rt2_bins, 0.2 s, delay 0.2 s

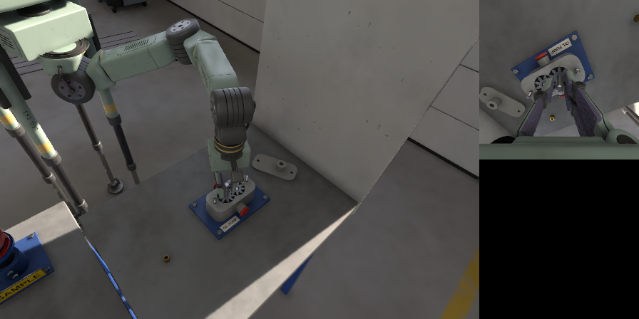R 789 -14 937, 0 0 -100, -68 -73 0, 20. Base. Camera 1012 -368 1501, -32 59 -74, 83 55 7

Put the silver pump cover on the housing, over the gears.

0 129 130 146 128 128 132 213 128 128 128
